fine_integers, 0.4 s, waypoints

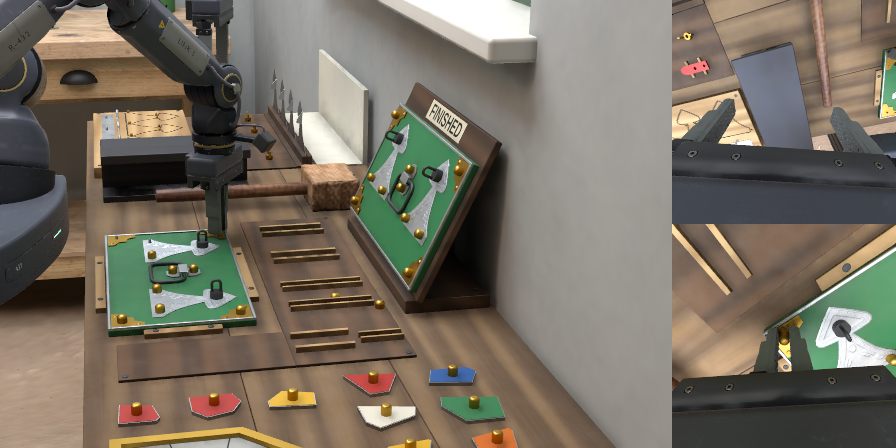R 388 199 23, 0 0 -100, -19 -98 0, 12. L 330 451 228, 0 0 -100, 0 -100 0, 110. Base. Camera 775 -1411 590, -12 94 -32, 99 13 1
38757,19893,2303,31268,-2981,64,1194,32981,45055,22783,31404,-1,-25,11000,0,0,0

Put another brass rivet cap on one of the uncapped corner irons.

38737,19902,1444,31270,-2986,68,0,32964,45038,22795,31403,-3,-23,11000,-5,-6,-1
